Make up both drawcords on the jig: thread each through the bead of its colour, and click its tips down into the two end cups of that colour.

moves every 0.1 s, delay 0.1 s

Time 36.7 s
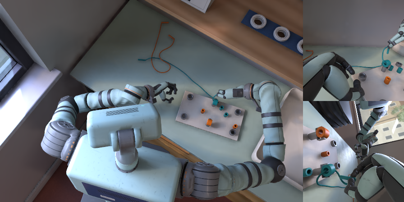C571 R578808363470585543405477478000t515530590i516545592m506538553e611784281 L528812362572562467458500409008t515475590i515446592m505463562e417811349

R502511482508490492500
R500514489505494495500
R499515494 L499499500
R499512498500499499500
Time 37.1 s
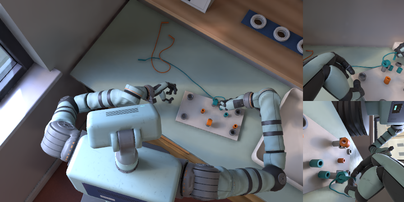C571 R580814356473582550408493461000t515530590i516545592m506538553e611785274 L528812361572562467458500409008t515475590i515446592m505463562e417811349

R499507499
R498503499
hold
R499499499
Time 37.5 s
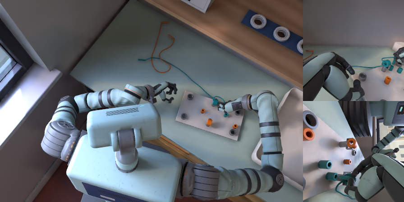C571 R580818356473583550408494460000t515530590i516545592m506538553e610787274 L528812362572562467458500409008t515475590i515446592m505463562e417811349

hold
hold
R499500499502500500500
R500502499504500501500
R500503499504500501500
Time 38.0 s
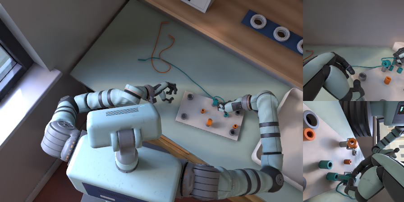C571 R580818356473582550408494460000t515530590i516545592m506538553e610788273 L528812362572562467458500409008t515475590i515446592m505463562e417811349

R499504499503500500500
R499506499502500500500
R499507499
R499506499
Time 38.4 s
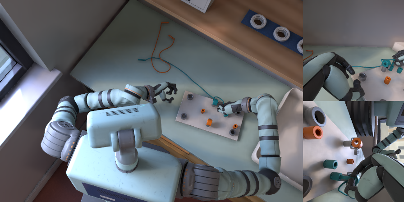C571 R580821356472579554408495460000t515530590i516545592m506538553e609791272 L528812362572562467458500409008t515475590i515446592m505463562e417811349

R499504499t500506498i501493497m500500499
R499502499t500504498i501495497m500500501
Rt500500499i500502499m500499504
Rt500496500i499507499m499501506
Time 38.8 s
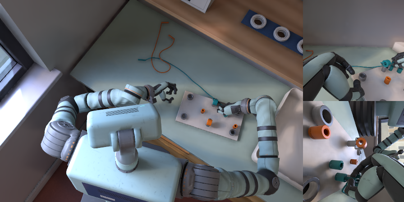C571 R580824356472579554408495460000t514530590i516545592m506538553e608792272 L528812362572562467458500409008t515475590i515446592m505463562e417811349

Rt500495501i499508500m499499508
Rt500495501i499507500
Ri499503500
Rt500499500i500501500
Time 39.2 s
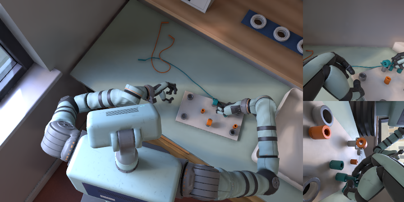C571 R580824356472579554408495460006t514526591i515553591m505536561e608792272 L528812362572562467458500409008t515475590i515446592m505463562e417811349

hold
R499494499
R499489499
R503489500
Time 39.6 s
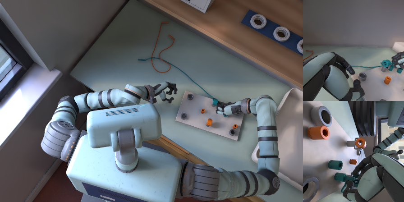C571 R580823355472579554408495460007t514525591i515554591m505536562e608792272 L528812362572562467458500409008t515475590i515446592m505463562e417811349

R508491503
R511494506
R511497506
R507498504
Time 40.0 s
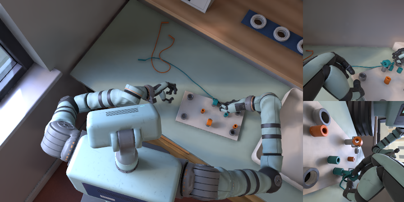C571 R584820357472579554408495460007t514525591i515554591m505536562e609789273 L528812362572562467458500409008t515475590i515446592m505463562e417811349

hold
R499498499
hold
hold
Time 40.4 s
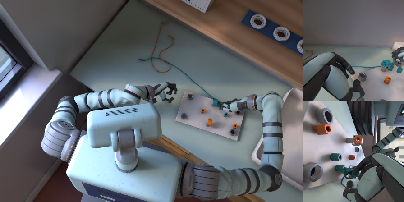C571 R586820358472579554408495460007t514525591i515554591m505536562e609789275 L528812362572562467458500409008t515475590i515446592m505463562e417811349

R499500499
R499503499
R498505500
R498505500
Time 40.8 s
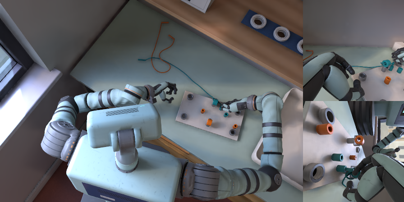C571 R586821358472579554408495460007t514525591i515554591m505536562e609789275 L528812362572562467458500409008t515475590i515446592m505463562e417811349

R499505499
R499507499
R500509500
R500510501i499501502
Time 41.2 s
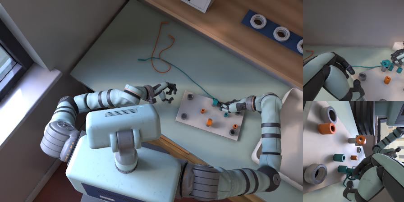C571 R585822358472579554408494460007t514525591i515553590m505536562e609790275 L528812361572561467458500409008t515475590i515446592m505463562e417810349

hold
Ri499502504
R500502500i499503505
R500492499
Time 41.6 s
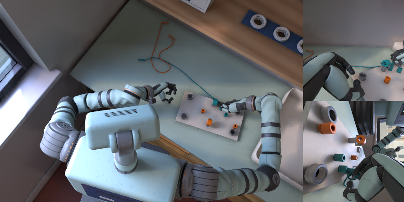C571 R585822358471579554408494460007t514525591i515553589m505536562e608790275 L528812361572561467458500409008t515475590i515446592m505463562e417810349

R500489499i499502504
Ri500500501
Ri500499499
R498497499i500499498
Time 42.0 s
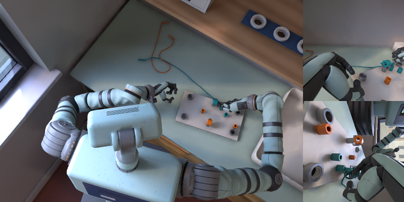C571 R586820358472579554408495460008t514525591i514555594m505536562e610789275 L528812362572562467458500409008t515475590i515446592m505463562e417811349

hold
R500496499i500499499
R500491498
R498484499499501501500
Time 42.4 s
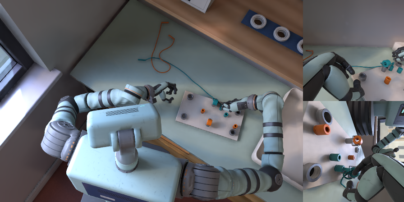C571 R586819358472579554408495460007t514525591i514554592m505536562e610789274 L528812362572562467458500409008t515475590i515446592m505463562e417811349

R495477503498504503500
R488473513495508506500
R481471523493512510500
R476472531491516513500 L497499500500499500500
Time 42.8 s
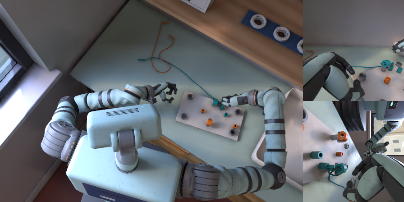C571 R582809362471580552406487469007t514525591i515554592m505536562e611785276 L528812362572562467458500409008t515475590i515446592m505463562e417811349

R473474536489518514500 L494499499500498500500
R472480537489520516500 L488499498500496500500
R473487536489521517500 L483500497500494500500
R475492534488521516500 L479500495500493500500
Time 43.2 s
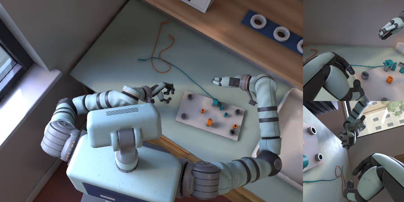C571 R571800377467582547407463500007t514525591i515554592m505536562e609785287 L525812362573562470462500407008t515475590i515446592m505463562e415812347

R477495532489521516500 L476500495500492500500e483505485
R477496531489521515500 L477500496500492500500
R477497531489520515500 L479500497500493500500
R478497531490520515500e491502518 L484500497500494500500
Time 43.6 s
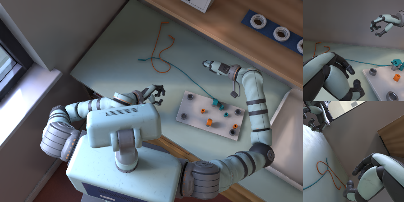C571 R561798392462582542424446536007t514525591i515554592m505536562e605788296 L515813360576562479473500404008t515475590i515446592m505463562e408815339

R478497531490520515500 L490499498500496500500
R478497531489520515500 L495499498
R478498531489520515500 L498499499
R478498530489520515500
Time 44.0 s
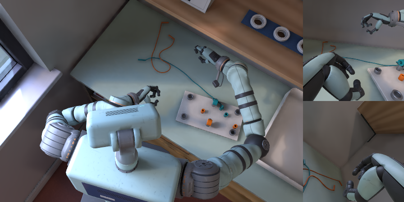C571 R551798406455580540452441564007t514525591i515554592m505536562e601788304 L512813360577562483478500402008t515475590i515446592m505463562e405816335

R478497530489520515500
R478497530489520515500
R477497530489520515500
R477498531489521516500
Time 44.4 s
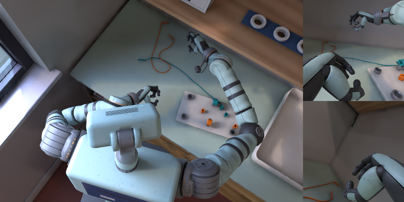C571 R541797419449576540487447584007t514525591i515554592m505536562e596784314 L512813360577562483478500402008t515475590i515446592m505463562e405816335

R477499532489522516500
R480507528488522515500
R484517522488521515500
R489530515489520515500
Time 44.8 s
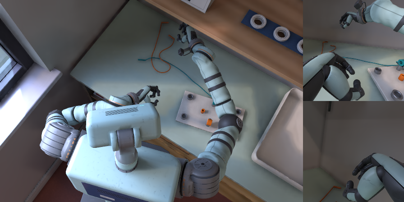C571 R532799432444571543525465590007t514525591i515554592m505536562e579791324 L512813360577562483478500402008t515475590i515446592m505463562e405816335

R492541510489520515500
R494545508489520514500e464515502
R495544506489518513500e471507503
R496535504492514510500e477504503
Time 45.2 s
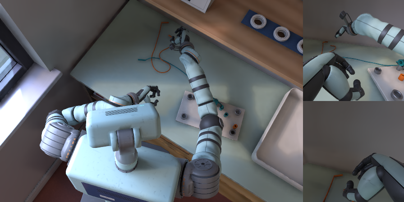C571 R528816438441566548555489583007t514525591i515554592m505536562e563799326 L512813360577562483478500402008t515475590i515446592m505463562e405816335

R497523502495510506500e483502503
R498511500497505503500
hold
hold
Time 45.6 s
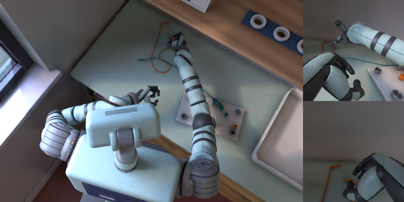C571 R527825439442564550565500576007t514525591i515554592m505536562e556801327 L511813360577562483478500402008t515475590i515446592m505463562e405816335

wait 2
R501499498
R501499498500501500500
R501498499 L501499498
R501498499500500500500
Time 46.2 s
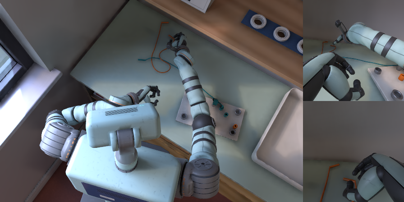C571 R527825439442564550566500575007t514525591i515554592m505536562e556801327 L512813360577562483478500402008t515475590i515446592m505463562e405816335

hold
hold
R501502502
R502507506
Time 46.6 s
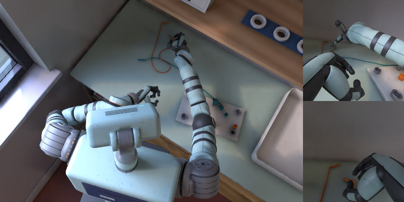C571 R527825439442564550566500575007t514525591i515554592m505536562e556801327 L512813359577562483478500402008t515475590i515446592m505463562e405816335

R503513511500499500500
R504516513
R503514509
R502510504
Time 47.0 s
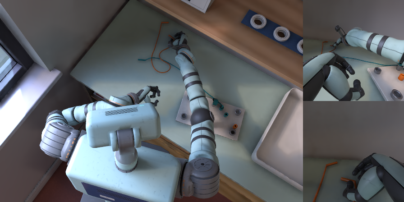C571 R529832444441564550565500576007t514525591i515554592m505536562e553796331 L512813360577562483478500402008t515475590i515446592m505463562e405816335

R501506501
R501503499
hold
R500499498
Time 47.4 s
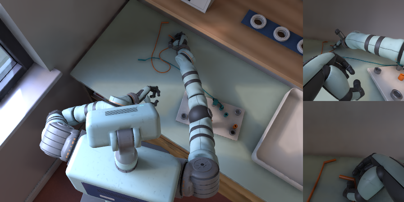C571 R529835445442564550565500576007t514525591i515554592m505536562e551793334 L512813359577561483478500402008t515475590i515446592m505463562e405816335

Rt500502500i500497500
Rt500504500i501495500
Ri501495500
Ri501495500
Ri501495500
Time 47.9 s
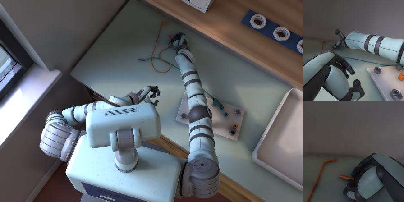C571 R529835445442564550565500576002t515528591i515550592m505536562e551793334 L512813359577562483478500402008t515475590i515446592m505463562e405816335

Rt499502500i500495500
Rt499503500i500495499
Rt500504500i500500499
Rt500502499i501497499
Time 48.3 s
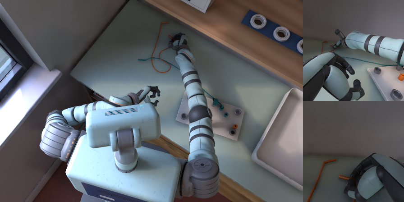C571 R529835445442564550565500576000t515529591i516545592m505536562e551793334 L512813359577562483478500402008t515475590i515446592m505463562e405816335

Rt500504497i501494497m500500498
Rt500506496i501492496m500500497
hold
Rm500500497
